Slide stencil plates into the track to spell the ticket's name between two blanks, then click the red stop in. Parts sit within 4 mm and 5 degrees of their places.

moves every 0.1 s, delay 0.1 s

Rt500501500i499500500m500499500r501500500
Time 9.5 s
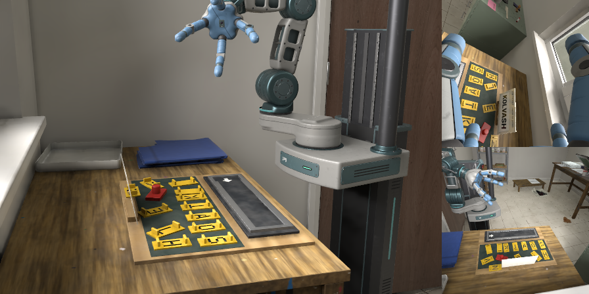C514 R498508557488537408401499513160t500407658i593500658m500593658r407500658e560484652

Rt500510501i498500500m500498500r502500500
Rt500525505i495500501m500483505r522500506
Rt500526504i494500501m500482505
Rt500525502i494500501m500483504r522500505
Rt500519499i494500501m500488502r522500503
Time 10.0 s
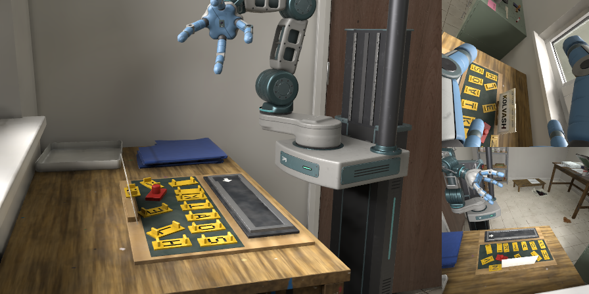C514 R498508557488537408401499513136t500427662i589500658m500582661r421500662e560484652

Rt500516497i493500501m500491501r522500502
Rt500513496i493500501m500492500r522500501
Ri493500500m500493500r522500499
Ri494500500m500493499r522500498
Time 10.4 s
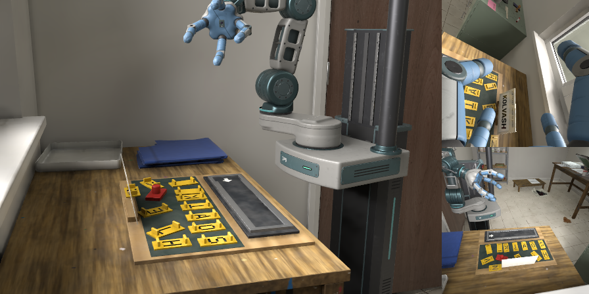C514 R498508557488537408401499513101t500449659i582500659m500569663r445500665e560484652

Ri494500500m500493499r521500497
Ri493500500m500494499r521500495
Ri493500500m500493499r521500494
Ri494500499m500493498r520500493
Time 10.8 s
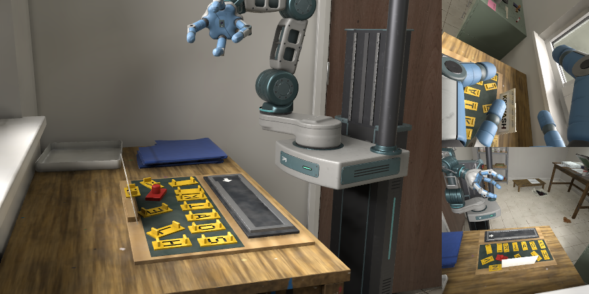C514 R498508557488537408401499513089t500453658i574500660m500561662r469500662e560484652

R499500500i494500499m500494498r519500491
R497503500501500500500i494500499m500494498r519500490
R492506500502500501500i494500499m500494498r518500489
R487511500504500502500i495500499m500494498r517500488
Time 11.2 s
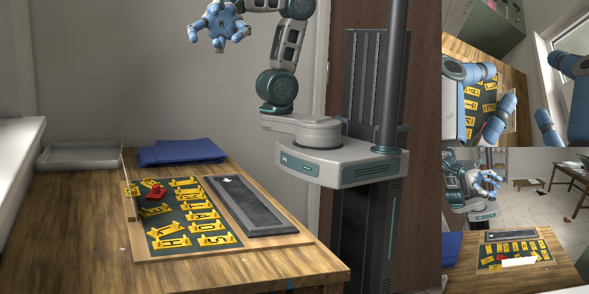C514 R497508557488538408401499513081t500453658i567500659m500554660r492500653e559484651

R482515500505500502500m500495498r516500487e488499488
R478519500507500502500r515500486e485499484
R474523500508499503500r514500485e481498482
R472527501509499503500r510500487e478498481
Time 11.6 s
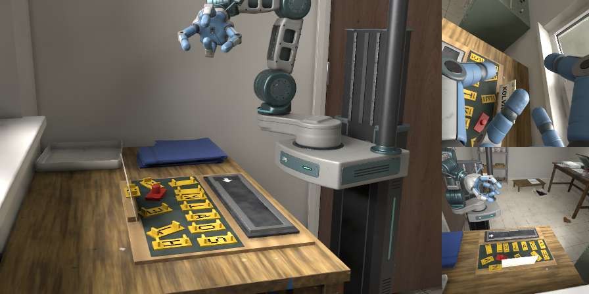C514 R490514557487544411401496512075t500453658i562500658m500548658r512500639e554484647

R471530502510498503500r507500490e476498479
R471532502511498503500r504500491e474498478
R471534504512497502500r503500492e473499476
R473535505512496502500r502500493e472499475
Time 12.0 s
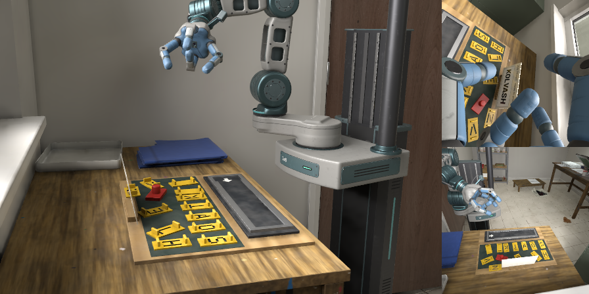C514 R478527558487555418401490508075t500453658i562500658m500547657r522500626e544483639

R476536506511495501500r501500493e472500474
R481536507511494501500r501500493e473501474
R485535507511493500500r501500493e474502475
R489534507510492499500r501500493e475502476
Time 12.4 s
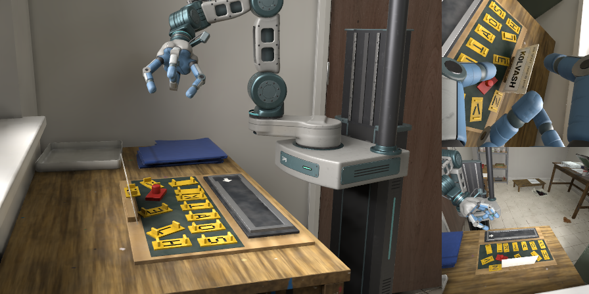C514 R468543561493568427401488498075t500453658i562500658m500547657r524500617e532483628

R493533508509491499500r500500493e477502477
R498531508507491498500r500500493e480503479
R502528507506491498500r500500493e482504481
R506526507505491497500r500500493e485504482
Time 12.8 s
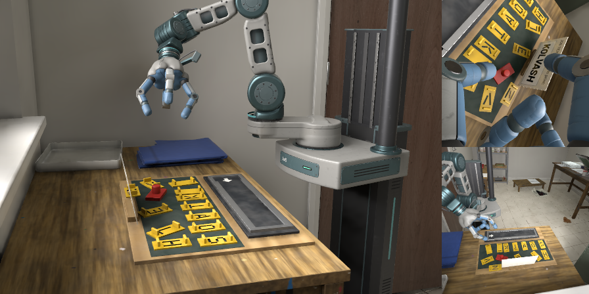C514 R465557565503576435402490484075t500453658i562500658m500547657r525500609e521484619

R509523507504491497500r499500493e487505484
R511520506503491497500r499500493e490505487
R512518505502492497500e492505489
R512515505501493497500e493504490
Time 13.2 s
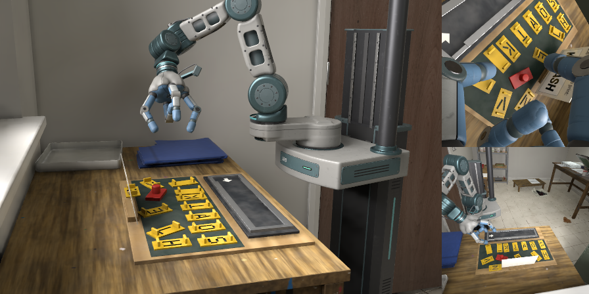C514 R469567568515579440405495470075t500453658i562500658m500547657r524500601e515486612

R512512504500494498500e495504492
R511510503500494498500e497504494
R509508503500495498500e497504496
R506505502500497499500e498502497
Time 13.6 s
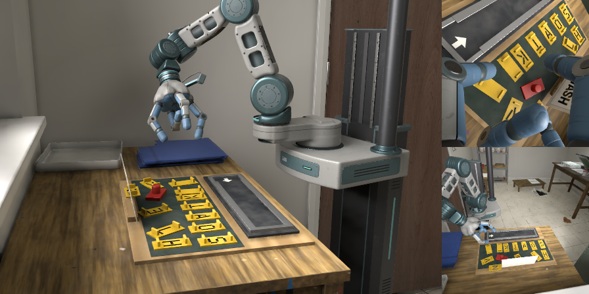C514 R474573569523578442408499461075t500453658i562500658m500547657r524500598e513488609

R504503501500498499500
hold
hold
hold
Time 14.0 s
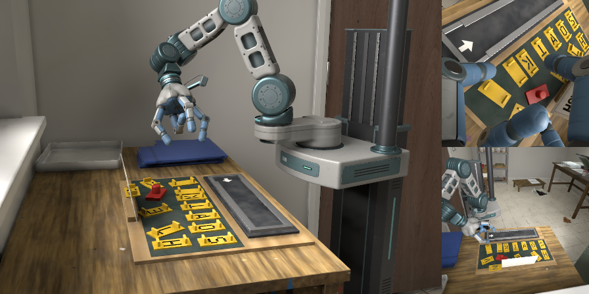C514 R476574570526578443409500458075t500453658i562500658m500547657r524500598e512488609

R500506499
R498514499
R496526498501500500500
R495535497
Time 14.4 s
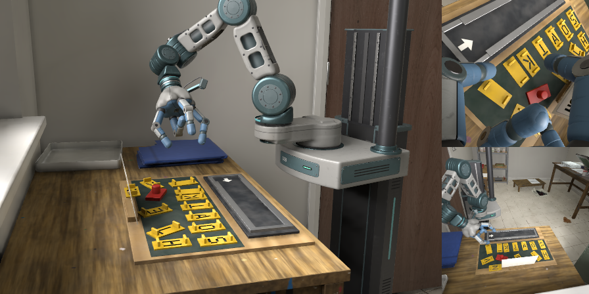C514 R476577569527578443409500458075t500453658i562500658m500547657r524500598e511489608

R496538496501499501500
R496535496
R497525498
R497515499
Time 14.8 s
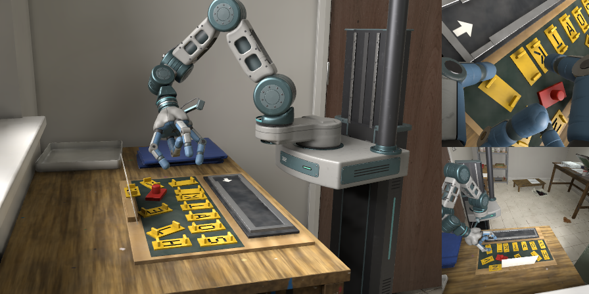C514 R474592568527578444410500457075t500453658i562500658m500547657r524500598e504494608

R499506500500500500500
hold
hold
hold
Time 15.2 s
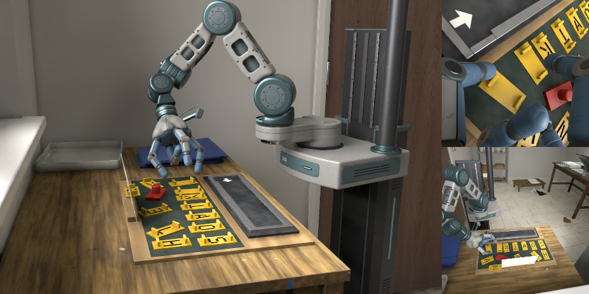C514 R473596568527578444410500457075t500453658i562500658m500547657r524500598e501495608

hold
R499501500
R499503499
R499505499
R500506500
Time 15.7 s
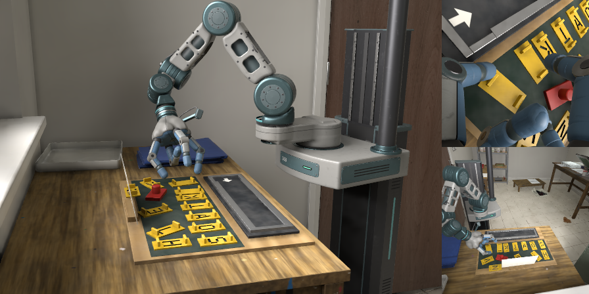C514 R473597568527578444410500457075t500453658i562500658m500547657r524500598e501496608

R500505500
R500505500
R500505500
R500505500
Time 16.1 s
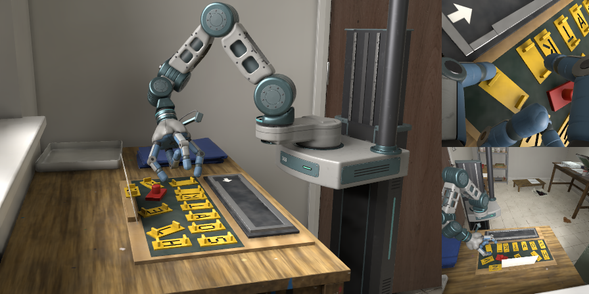C514 R473599568527578444410500457075t500453658i562500658m500547657r524500598e499497608

R500505500
R500504500
R500503500
R500503500
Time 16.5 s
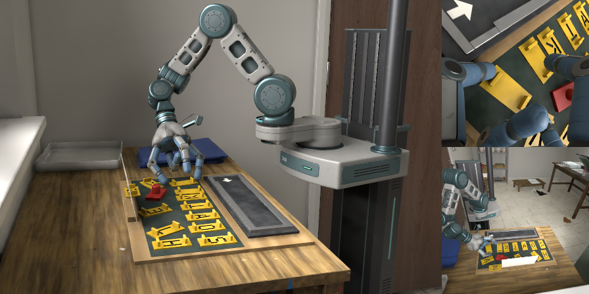C514 R473601568527578444410500457075t500453658i562500658m500547657r524500598e498498608

R500503500
R500503500
R500500500t500499500
hold
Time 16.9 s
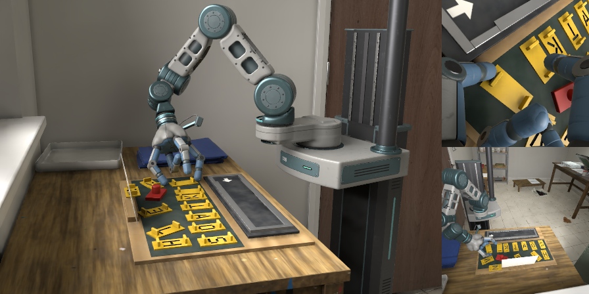C514 R473602568527578444410500457075t500453657i562500658m500547657r524500598e498498608

hold
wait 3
R500498500m500501501
R500497500
hold
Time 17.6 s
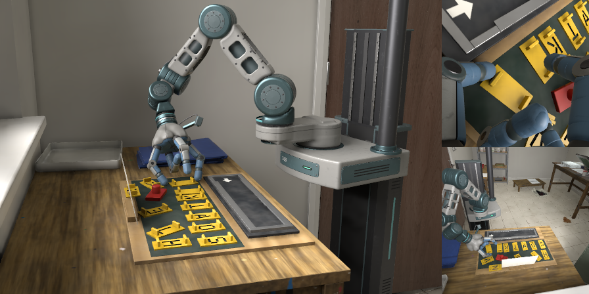C514 R473602568527578444410500457076t500452657i562500658m500547657r524500598e498498608

Rm500499500
hold
Rt500504500m500497499
Rt500511500m500486500
hold
Rm500488500
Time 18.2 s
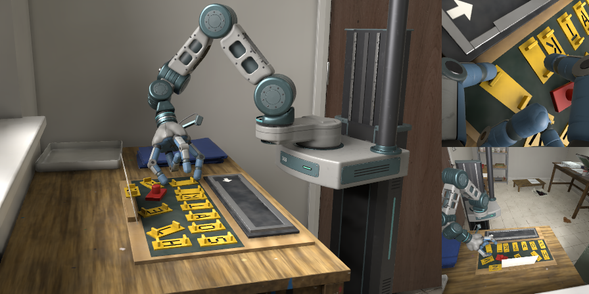C514 R473601568527578444410500457069t500456658i562500658m500545658r524500598e498498608

hold
Rt500503500m500491498
Rt500505499m500488497
Rt500506499m500485496
Rt500508498m500484494
Rt500510497m500483493
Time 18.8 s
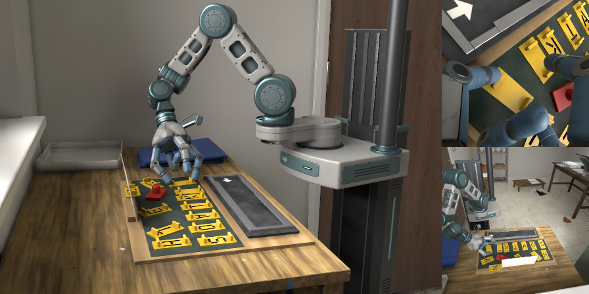C514 R473601568527578444410500457054t500461658i562500658m500535658r524500598e498498608

Rt500511496
hold
hold
R500494500
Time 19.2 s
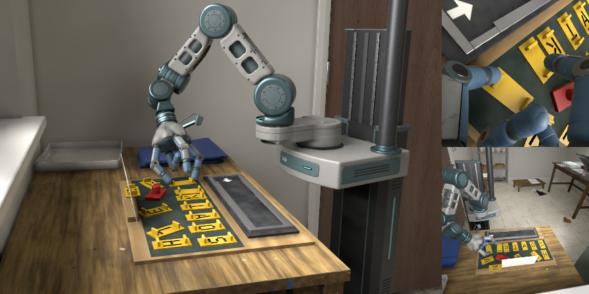C514 R473601568527578444410500457053t500462658i562500658m500534658r524500598e498498608

R501487500
R504481500
R509480501500502500500
R521484502500504500500
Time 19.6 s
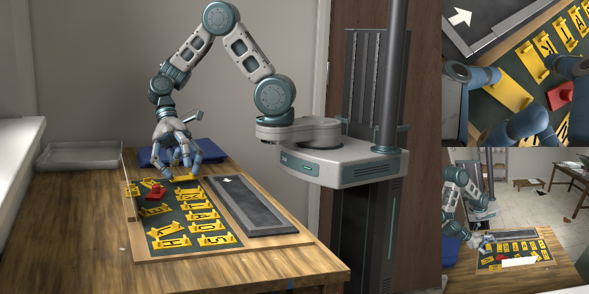C514 R474597568527578444410500457053t500462657i562500658m500534658r524500598e501495608

R533491503500506500500
R543497504500507500500
R547501504500507499500e539486492
R544506504500507499500e534492489
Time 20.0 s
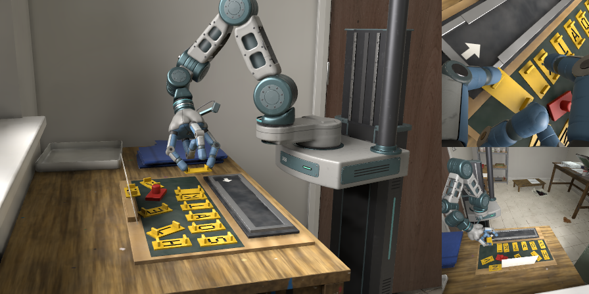C514 R486592569521578442406499465053t500462657i562500658m500534658r524500598e515488607

R537509503500506499500e526496488
R526510502500504499500e516500491
R515508502500502500500e509502494
R506505501
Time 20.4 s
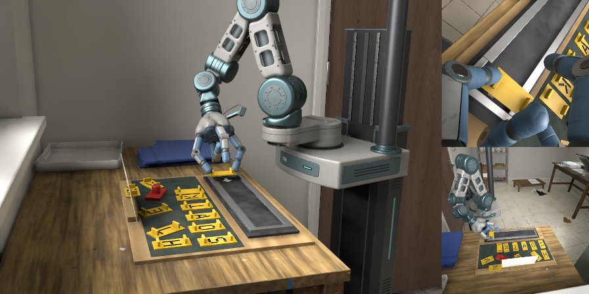C514 R502595570516578439404500473053t500462657i562500658m500534658r524500598e526486603

hold
R500500500501500499500
hold
hold
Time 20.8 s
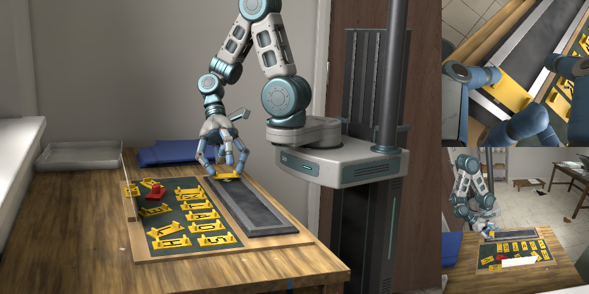C514 R503596570516578439403500474053t500462657i562500658m500534658r524500598e527486602

R500501503
R499502504
R499503503
R500504501e500504499
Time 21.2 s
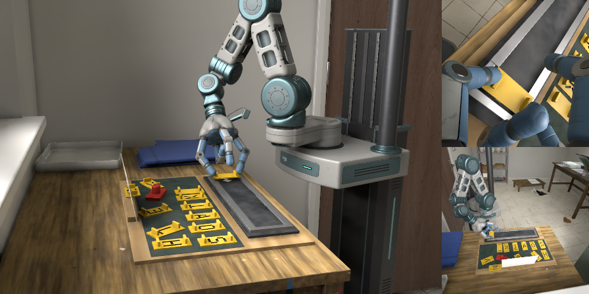C514 R503597571516578440403500474053t500462657i562500658m500534658r524500598e527486602

R500504500
R500503499
hold
R500501500
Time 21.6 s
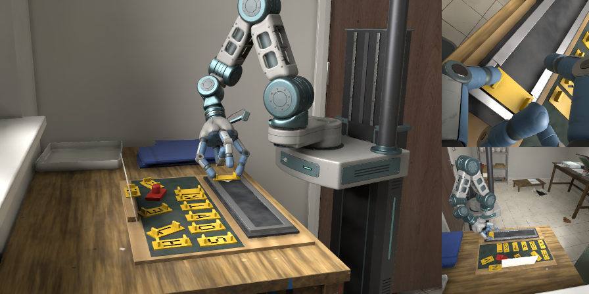C514 R503598571516578440403500474053t500461657i562500658m500534657r524500598e526487602

hold
hold
Rt500492500m500512500
Rt500488499m500511499
Rt500485499m500511499
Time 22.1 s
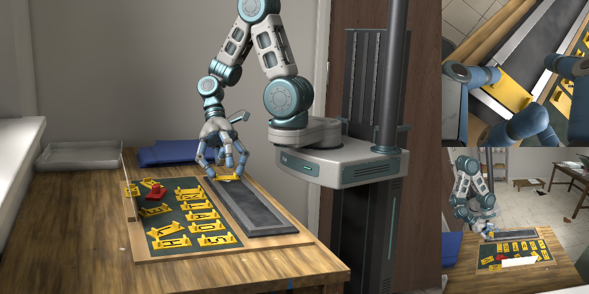C514 R503598571516578440403500474055t500461657i562500658m500534657r524500598e526487602

Rt500494500m500508500
Rt500504501m500502501
Rt500508501m500499501
Rt500507500
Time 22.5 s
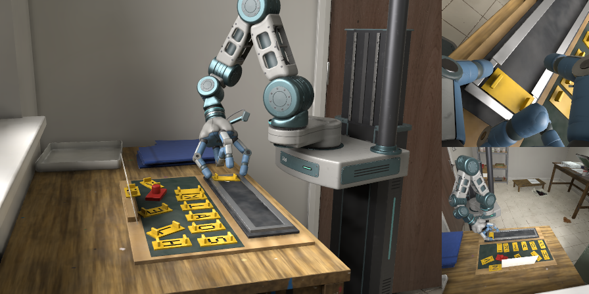C514 R503598571516578440403500474077t500450657i562500658m500546657r524500598e526488602

Rm500498500
hold
hold
hold
R501500500e504502497
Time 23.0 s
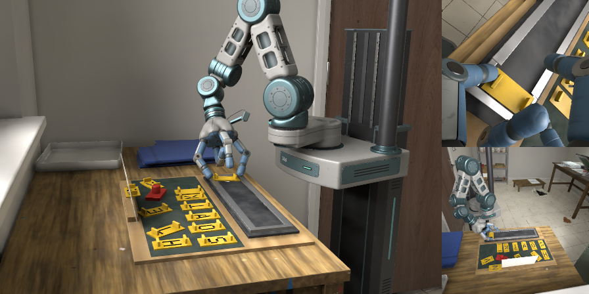C514 R503598571516578440403500474068t500457657i562500658m500544657r524500598e526488602

R501499500
R502499499501500501500
hold
R501499499
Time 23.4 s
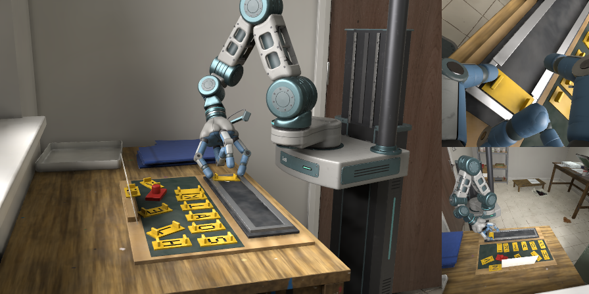C514 R504598571516579440403500474068t500457657i562500658m500544657r524500598e528488601

hold
R500500500e504502497
Re502501499
hold
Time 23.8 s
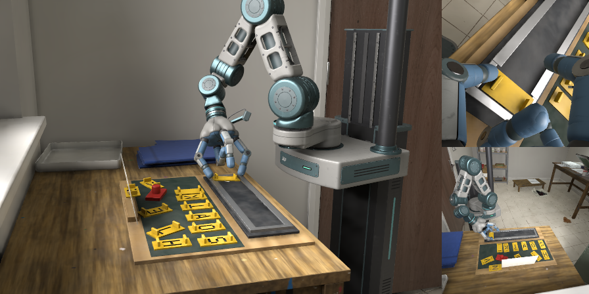C514 R504598571516579440403499474068t500457657i562500658m500544657r524500598e529488600

hold
Rt500507500m500493500
hold
hold
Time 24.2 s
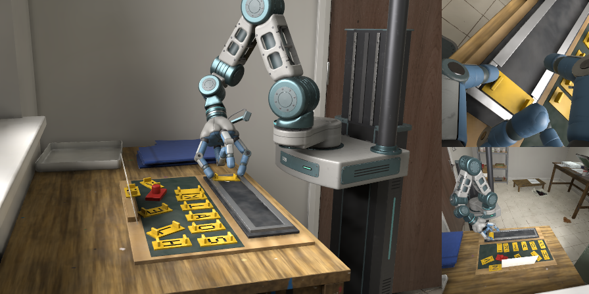C514 R504598571516579440403499474062t500460657i562500658m500541657r524500598e529488600

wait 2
Rm500498500
Rt500500501
Rm500497500
Rt500501501
Rm500497499
Rt500502499
Rt500502498
Rt500493499m500506499
Rt500487500m500512499
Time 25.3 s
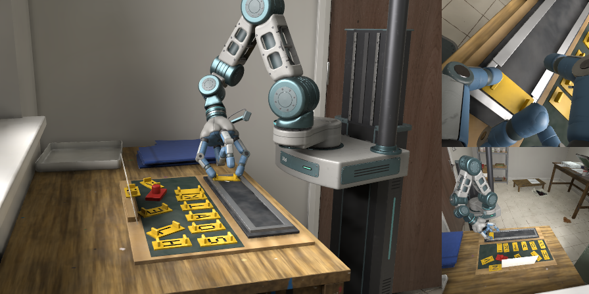C514 R504598571516579440403500474054t500463658i562500658m500536658r524500598e529488600

Rt500484500m500512499
Rt500496500m500506500
Rt500503500m500499501
Rt500507500
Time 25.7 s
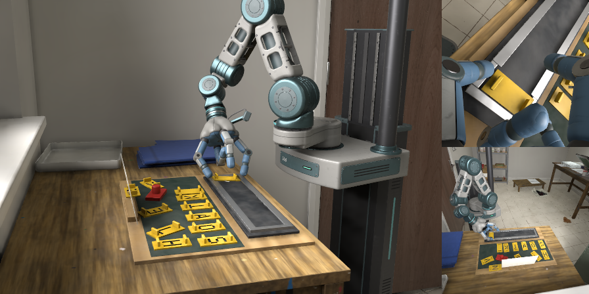C514 R504598571516579440403499474079t500449657i562500658m500547657r524500598e529488600

Rm500497501
Rm500498500
Rt500501500
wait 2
Rt500507500m500493500
hold
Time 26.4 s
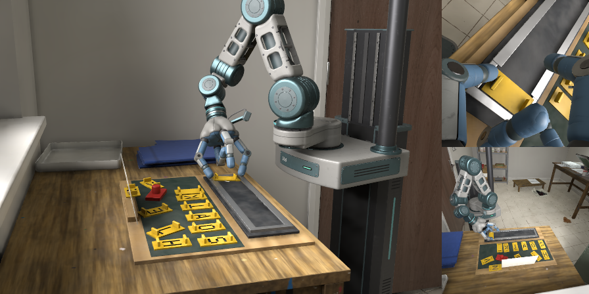C514 R504598571516579440403499474068t500456658i562500658m500544657r524500598e529488600

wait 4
Rt500501500m500498500
Rm500497500
hold
Rt500502499m500496499
hold
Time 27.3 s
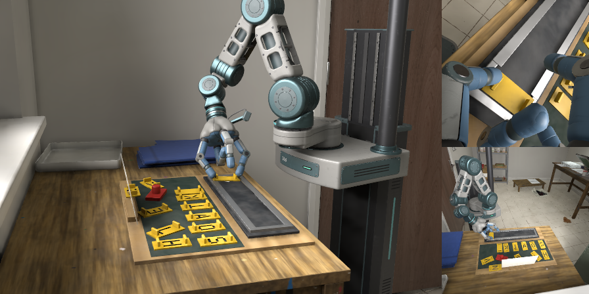C514 R504598571516579440403499474054t500463657i562500658m500536658r524500598e529488600

hold
Rt500494500m500509499
Rt500489500m500512499
Rt500486500m500512499
Rt500496500m500505500
Rt500502500m500499501
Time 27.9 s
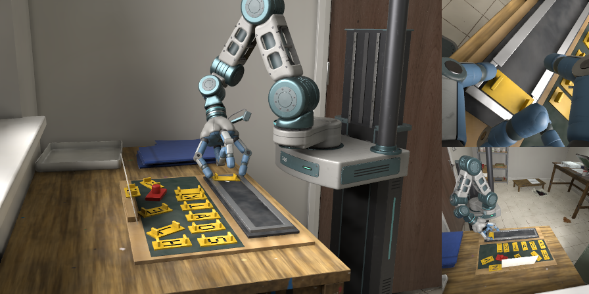C514 R504598571516579440403499474076t500452657i562500658m500547657r524500598e529488600

Rt500505500m500496501
hold
Rt500502500
hold
hold
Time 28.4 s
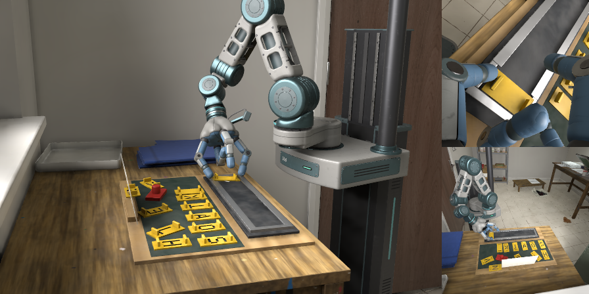C514 R504598571516579440403499474068t500457657i562500658m500544658r524500598e529488600

hold
R502500501
R504500502
R505500502e506501497
R505500502e508502498
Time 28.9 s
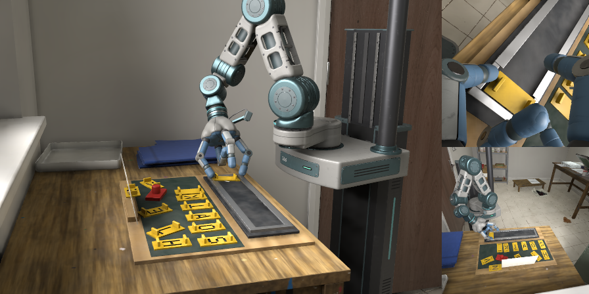C514 R505598571516579440403500474067t500457657i562500658m500544658r524500598e529488600

R504499501e508502497
R503499501
hold
hold
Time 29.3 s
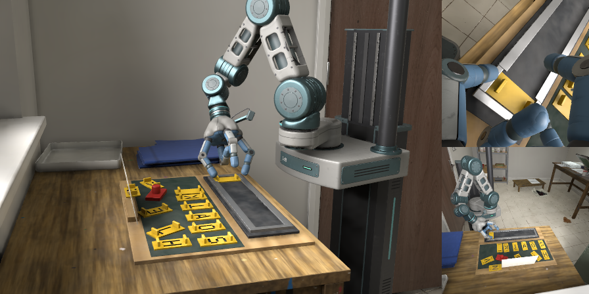C514 R506598572516579440403499474067t500457657i562500658m500544658r524500598e532489599

hold
R500497500
R499493500
R497489496
R493488490
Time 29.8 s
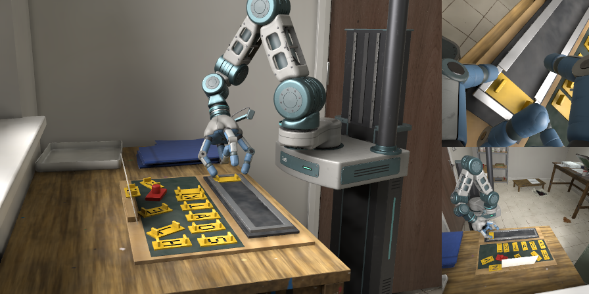C514 R506597572516579440403499474067t500457657i562500658m500544658r524500598e533488599

R484491478
R474495465
R466498454
R463501448499500500500
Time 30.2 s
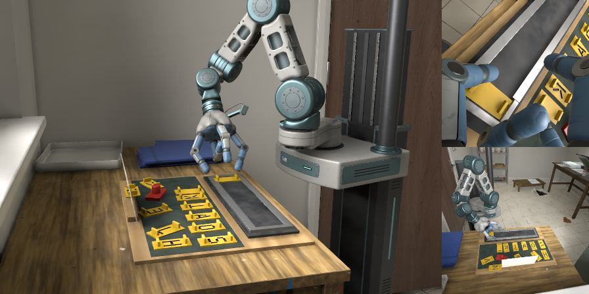C514 R500593563516579441403500474067t500457657i562500658m500544658r524500598e531488595

R465505451
R471508459
R480508472498501500500
R487506483
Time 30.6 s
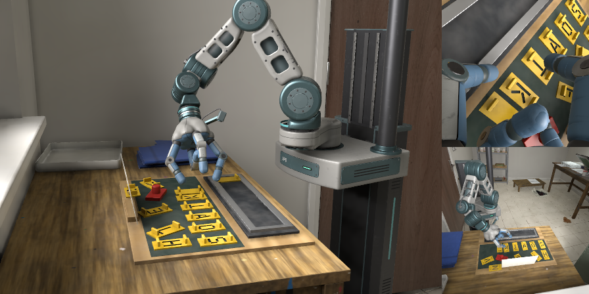C514 R485594544517579441404501473067t500457657i562500658m500543658r524500598e520493589

R493503492
hold
R500500500500500501500
hold
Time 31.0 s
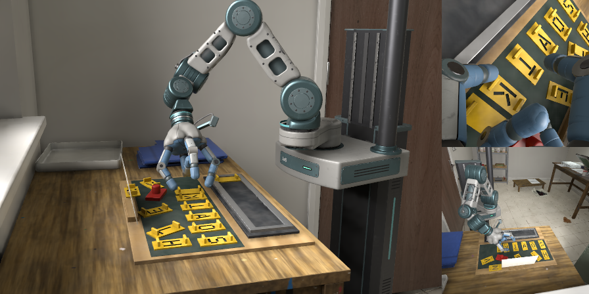C514 R482596539517578439403500474067t500457657i562500658m500543658r524500598e516496587

R500502500
R500507500
R499512501
R499512501e496509499
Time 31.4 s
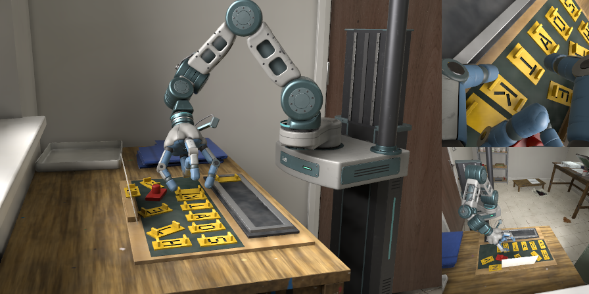C514 R482597539516578440403500474067t500457657i562500658m500543658r524500598e515496587

R499509501e498507499
R501505500
hold
hold
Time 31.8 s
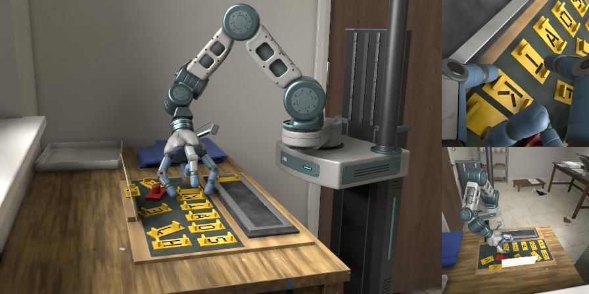C514 R482601539516578439404500474067t500457657i562500658m500543658r524500598e514499587

hold
Rt500506500m500489500
hold
hold
Rt500503500m500494499
